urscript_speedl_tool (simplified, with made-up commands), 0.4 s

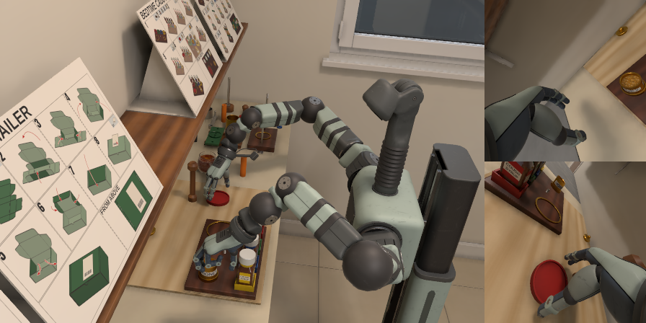R -27 933 1391, 0 100 0, -61 0 -79, 81, tips 13 -10 103, 20 90 104, 5 89 106, -8 34 55. L -13 796 876, 0 100 -1, 100 0 2, 54, tips 13 -6 104, 20 -73 105, 5 -72 106, -8 -34 55. Base. Camera 977, 3 51 86, 100 -6 0

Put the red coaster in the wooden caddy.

right: speedl(in_tool([-0.001, 0.007, 0.045, 0.00, 0.00, 0.00]), a=5)
right: rq_move(0)
right: set_thumb([0.000, 0.000, 0.000])
right: set_index([0.000, 0.000, 0.000])
right: set_middle([0.000, 0.000, 0.000])
right: set_ring([0.000, 0.000, 0.000])
left: speedl(in_tool([0.000, 0.000, 0.000, 0.00, 0.00, 0.00]), a=5)
left: rq_move(83)
left: set_thumb([0.000, 0.000, 0.000])
left: set_index([0.000, 0.000, 0.000])
left: set_middle([0.000, 0.000, 0.000])
left: set_ring([0.000, 0.000, 0.000])
set_base([0.000, 0.000, 0.000])
